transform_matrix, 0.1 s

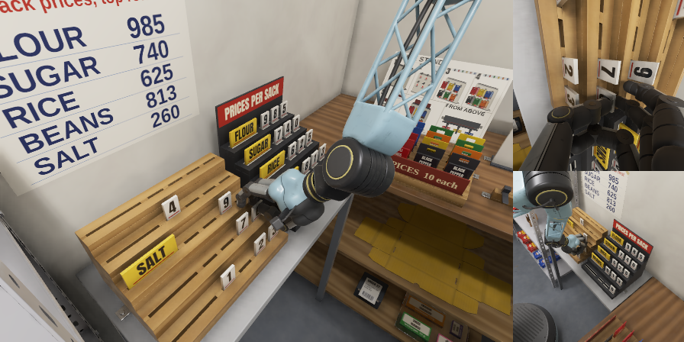R 605 -235 893, 62 -17 -77, 73 -22 64, 3, tips 0 9 162, 30 51 178, 0 36 178, -30 -25 119. Camera 456 195 1364, 29 -74 -61, -93 -37 1
matrix: 0.283 0.735 0.616 0.605 0.959 -0.223 -0.175 -0.235 0.009 0.640 -0.768 0.893; gripper: 0.003; thumb: 0.000 0.009 0.162; index: 0.030 0.051 0.178; middle: 0.000 0.036 0.178; ring: -0.030 -0.025 0.119

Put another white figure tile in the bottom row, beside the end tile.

matrix: 0.283 0.736 0.615 0.608 0.959 -0.222 -0.176 -0.236 0.007 0.640 -0.769 0.888; thumb: 0.000 0.010 0.162
